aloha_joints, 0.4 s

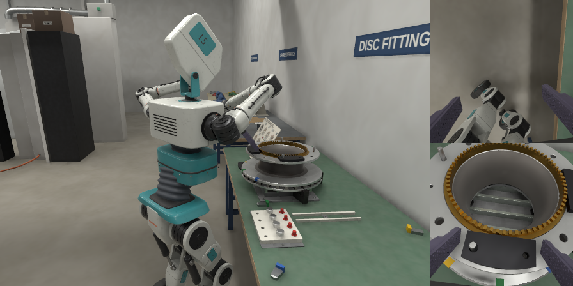R joints 119 2 -111 107 -91 93 140, 445 -62 249, 47 -40 -79, -65 -76 0, 128. L joints 123 73 -97 131 114 -103 -63, 304 290 301, 0 0 -100, 85 -53 0, 128. Torso joints 343. Base. Camera -661 -939 665, 66 70 -28, 73 -68 -1
[2.154, 1.278, -1.687, 2.279, 1.995, -1.793, -1.093, 1.00, 2.078, 0.036, -1.936, 1.867, -1.596, 1.631, 2.440, 1.00, 0.343, 0.000, 0.000, 0.000]

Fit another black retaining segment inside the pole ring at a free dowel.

[2.155, 1.277, -1.687, 2.279, 1.996, -1.793, -1.093, 1.00, 2.182, 0.451, -1.821, 2.111, -1.589, 1.525, 1.939, 1.00, 0.343, 0.000, 0.000, 0.000]
